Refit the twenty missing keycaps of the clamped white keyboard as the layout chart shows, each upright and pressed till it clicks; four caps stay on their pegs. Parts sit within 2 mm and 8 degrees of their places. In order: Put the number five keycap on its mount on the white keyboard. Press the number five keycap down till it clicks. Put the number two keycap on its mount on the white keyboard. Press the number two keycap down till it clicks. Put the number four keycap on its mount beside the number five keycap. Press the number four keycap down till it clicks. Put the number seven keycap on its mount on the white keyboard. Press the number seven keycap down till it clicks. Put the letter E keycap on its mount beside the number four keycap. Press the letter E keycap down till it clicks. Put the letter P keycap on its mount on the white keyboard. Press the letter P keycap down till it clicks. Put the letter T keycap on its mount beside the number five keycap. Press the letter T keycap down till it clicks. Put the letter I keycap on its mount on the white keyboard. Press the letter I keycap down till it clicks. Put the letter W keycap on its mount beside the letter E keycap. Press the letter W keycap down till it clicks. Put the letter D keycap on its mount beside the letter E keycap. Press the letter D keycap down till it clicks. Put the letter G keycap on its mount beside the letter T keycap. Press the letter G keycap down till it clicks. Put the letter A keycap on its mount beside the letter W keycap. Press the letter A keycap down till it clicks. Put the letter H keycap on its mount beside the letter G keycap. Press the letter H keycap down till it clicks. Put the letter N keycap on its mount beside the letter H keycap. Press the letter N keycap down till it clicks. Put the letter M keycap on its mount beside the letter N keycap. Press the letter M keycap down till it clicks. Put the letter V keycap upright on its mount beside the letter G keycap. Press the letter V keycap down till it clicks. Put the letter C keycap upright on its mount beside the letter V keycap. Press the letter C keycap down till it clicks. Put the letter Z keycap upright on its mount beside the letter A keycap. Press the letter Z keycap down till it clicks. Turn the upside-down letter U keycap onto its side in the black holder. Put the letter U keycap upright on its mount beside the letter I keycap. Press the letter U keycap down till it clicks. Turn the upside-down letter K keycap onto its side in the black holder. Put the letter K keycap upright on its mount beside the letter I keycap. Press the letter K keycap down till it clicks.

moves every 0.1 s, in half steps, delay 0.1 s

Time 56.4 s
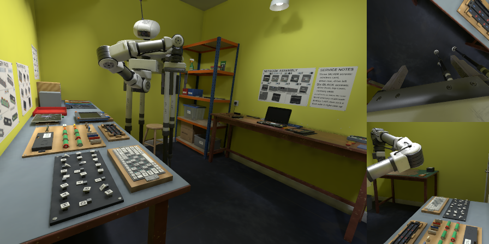C512 R485498484500600500401500514110e399467470

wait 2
B500502499
B501505497
B502508495
B502511493
B502514492
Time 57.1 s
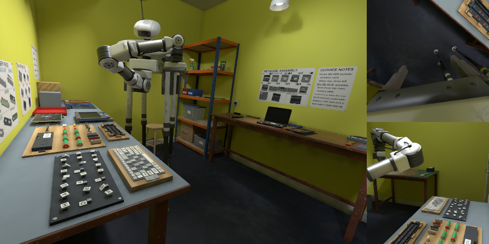C512 R485498483500600500401500515110e400467470

B503516491
B503518489
B504520487
B504523486
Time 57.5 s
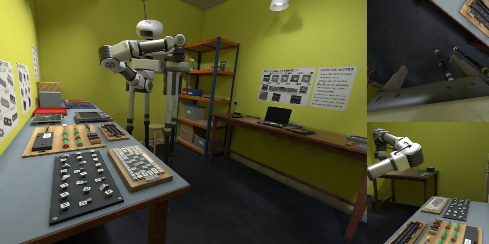C512 R488498480500600500402500517110e402467469

B505526485
B505528484
B506530482
B506532481
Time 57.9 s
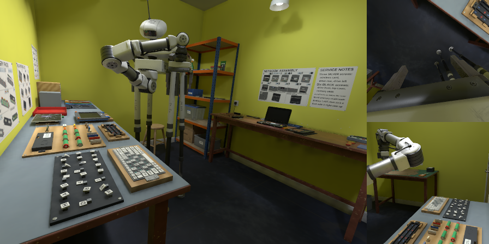C512 R492498474500600500402500522110e406467466

B506534479
B507536478
B507537477
B508539476
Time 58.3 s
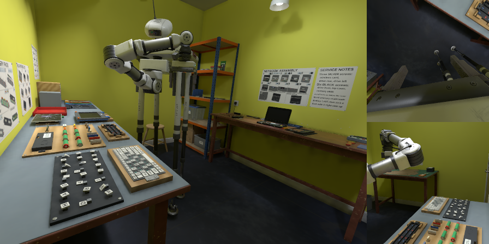C512 R497498467500600500404500527110e410467464

B508541475
B509543474
B508544474
B509545473
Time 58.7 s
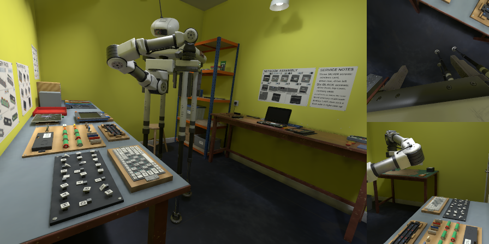C512 R502498457500600500406500534110e416467460

B509546472
B509547471
B509548471
B510549471
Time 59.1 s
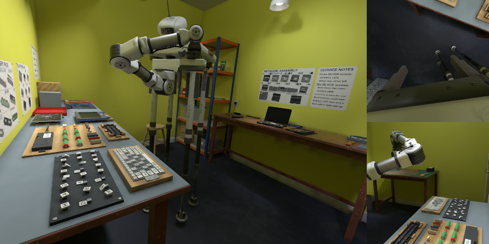C512 R508498445500600500409500541110e422467455

B510549471
B510549470
B510549470
B510550470
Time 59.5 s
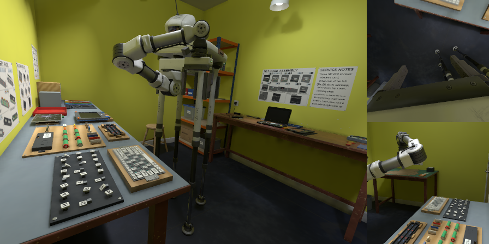C512 R513498432500600500412500548110e428467449

B510550470
B510550470
B510549470
B509549470
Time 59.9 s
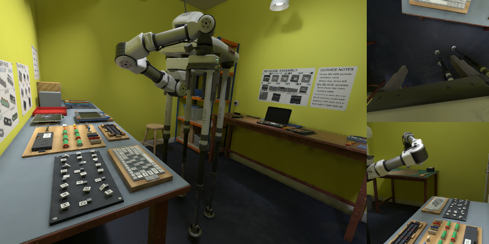C512 R516498419500600500417500556110e433467443

B509548471
B509548471
B510547472
B509546472
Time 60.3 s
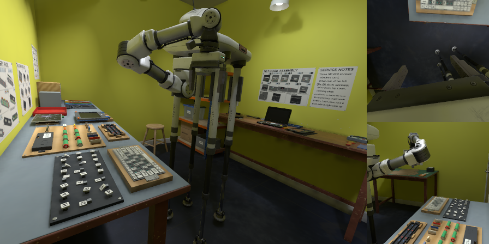C512 R519498406500600500422500562110e438467436

B509544473
B508543474
B508541475
B508540476
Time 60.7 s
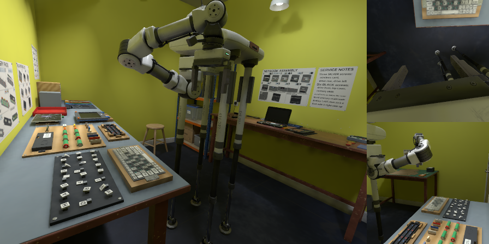C512 R520498393500600500427500568110e442467430

B508539477
B507537478
B506535479
B506533480
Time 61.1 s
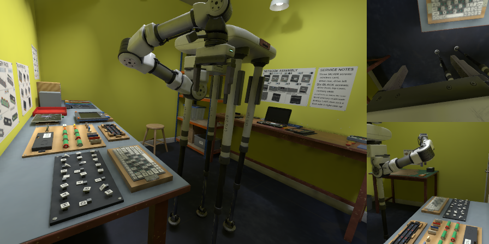C512 R520498382500600500431500573110e445467424

B506531481
B506529482
B505526484
B504524486
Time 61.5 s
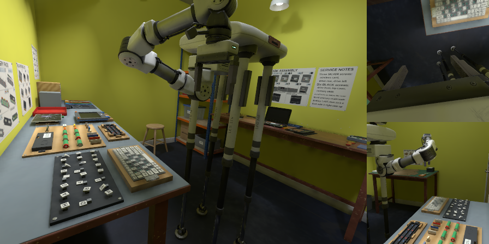C512 R520498373500600500435500576110e447467419

B504522487
B504520488
B503517490
B502514492
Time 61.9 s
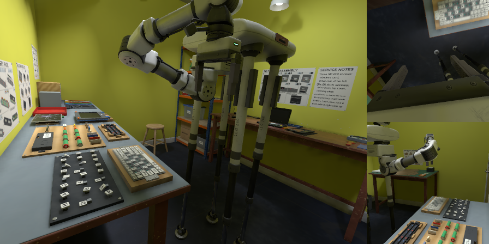C512 R520498367500600500438500579110e448467416

B502512493
B502509494
B501506496
B501504498
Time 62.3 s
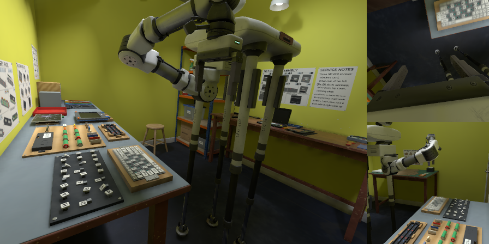C512 R520498363500600500440500580110e449467414

hold
hold
hold
hold
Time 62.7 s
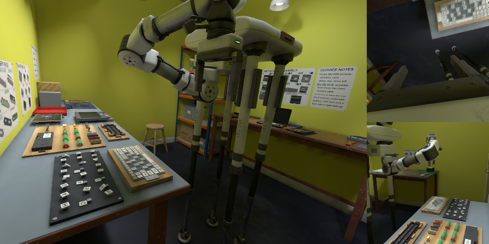C512 R519498363500600500440500580110e449467413

hold
hold
R482514498500500500460e491496521
R461532498500500500460e481494541
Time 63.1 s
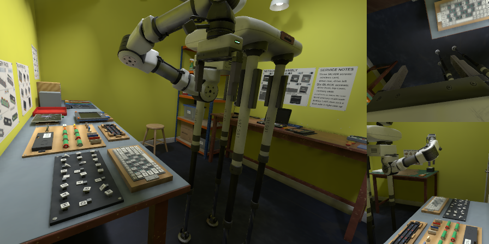C512 R519498363500600500440500580110e449467413

R437550496500498500460e470514550
R424562497500498500460
R417570495500498500460e465534556
R415570496500498500460e472518562
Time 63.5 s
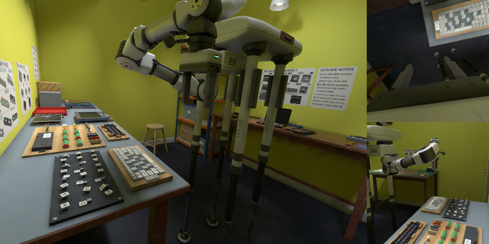C512 R507509362501600500439500580072e444470422

R415568496500498500460e475522559
R415568496
R417570495
R415568496500498500500
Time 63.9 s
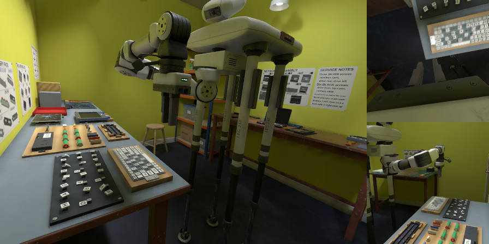C512 R490523361501600501439500579024e438476433

R415568496
R415568496499498503500
R417568495
R415568496
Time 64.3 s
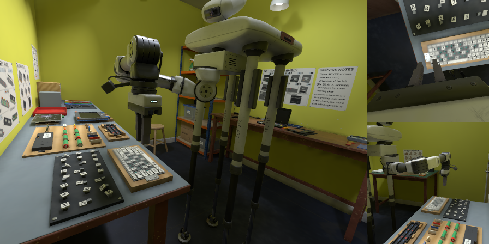C512 R473537360501600500437500578024e435485441

R415568496500498500500
R415568496
R417568495500498500500
R419566496
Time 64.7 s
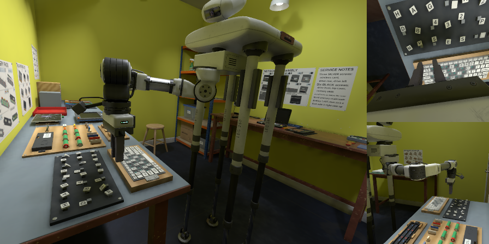C512 R456550358501600500437500577024e433493446

R435554497
R452538497
R476520498
hold
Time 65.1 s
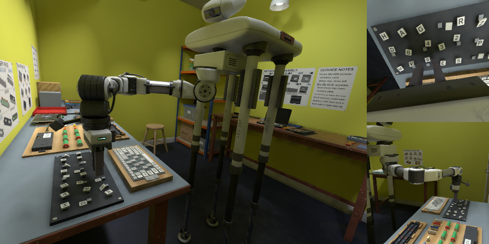C512 R444560357501600500436500577024e433498447

hold
R500498500
R500498500500498500500
R500500500
hold
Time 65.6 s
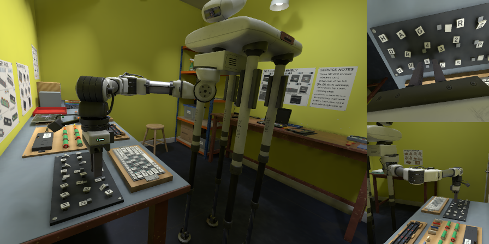C512 R443561358501600500436500577024e433498448

hold
R500504496
R502512493498500501500
R500524496
R500532500
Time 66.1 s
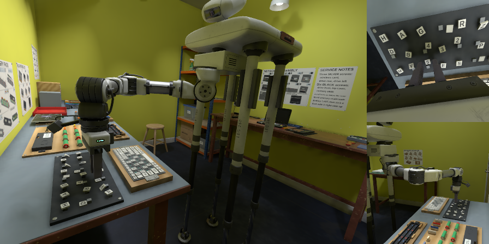C512 R443562357501600500435501576024e433499447

R500524500
hold
hold
hold
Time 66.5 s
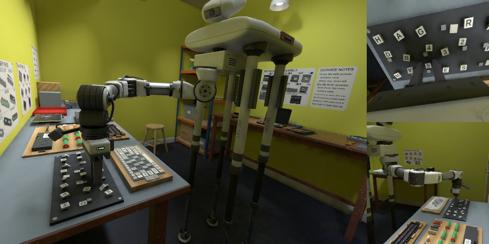C512 R444566357501600499435501576024e433501447

R500500500500498500486
hold
hold
hold
hold
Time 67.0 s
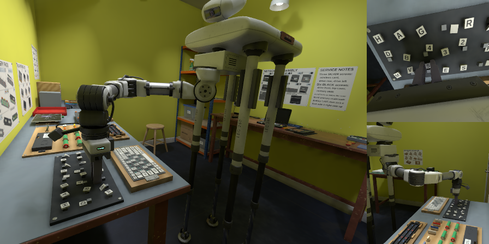C512 R444566357501600499435501576014e433501447

hold
R500492500500500500496
R500474500500500500505
R505464509500502500500
R517466523
R531474542500504500500
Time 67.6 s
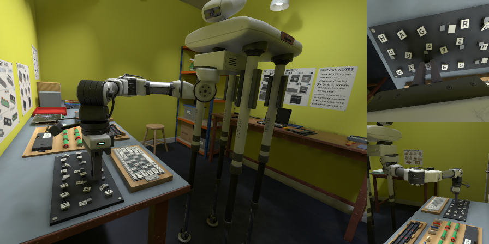C512 R444562357500600499435501576014e433499448

R543480558502506499500
R551490568502506499500
R553502572502506499500e501506559
R547512563
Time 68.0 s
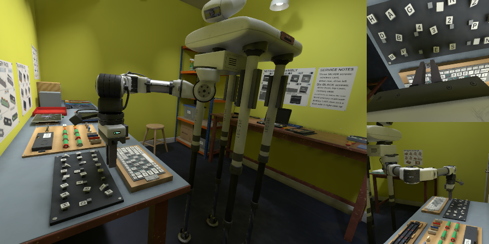C512 R452558368500600500438500578014e432496457

R537516548500504500500
R524514529
hold
hold
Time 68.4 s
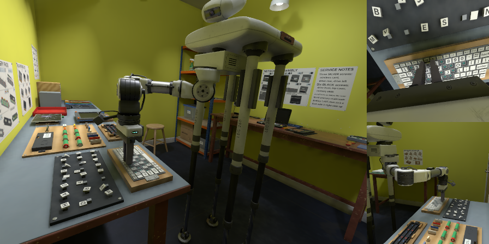C512 R459560378500600499440500580014e433498465

hold
hold
hold
R500508500
R500514500
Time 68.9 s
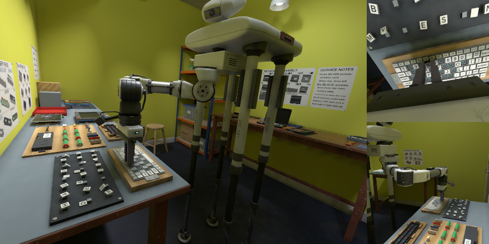C512 R459561378500600500440500580014e433498465

R500514500499500498500
R498506501499502498510
R498504501
hold
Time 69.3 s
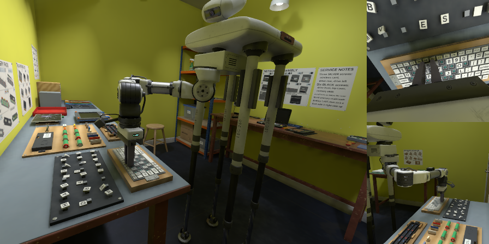C512 R460562378501600500440501580014e433499466

hold
hold
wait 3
R497498508503500501500
R492492514505500502500
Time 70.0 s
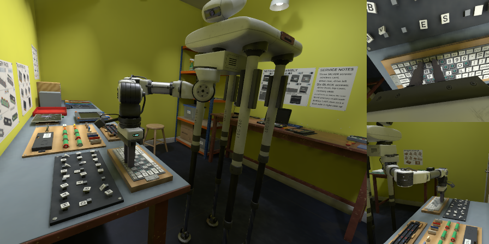C512 R460562378501600499440501580023e433500466

R491492521506500504500
R490498525506500504500
R494514519
R497526508
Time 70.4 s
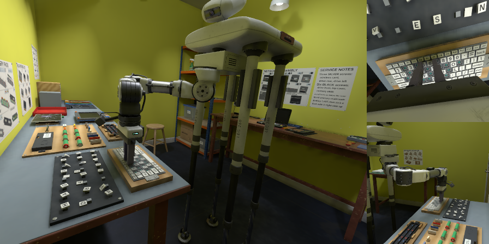C512 R458562382499600503440497580024e433497467

R498524501
hold
hold
R500504500503500501500
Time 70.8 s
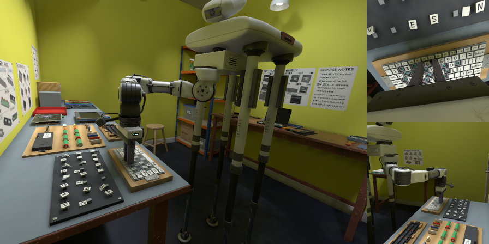C512 R458563383499600502440497580024e433498468

R497488499
R482480492503502501500
R461476483500504500500
R437480470497506499500
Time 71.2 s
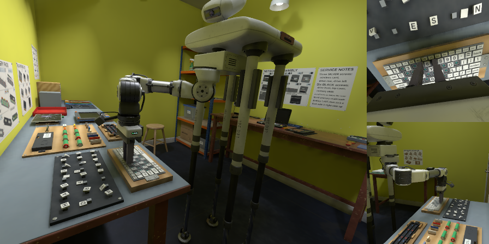C512 R456561382499600503441497581024e433496468

R420486464497506499500e497504482
R412492460497508499500
R412498459497508499500
R412506459497508499500
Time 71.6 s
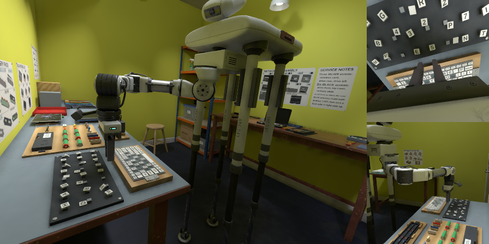C512 R442558375500600502444498583024e433496465

R414512460497508499500
R430520469
R451524478498504501500
R474528488
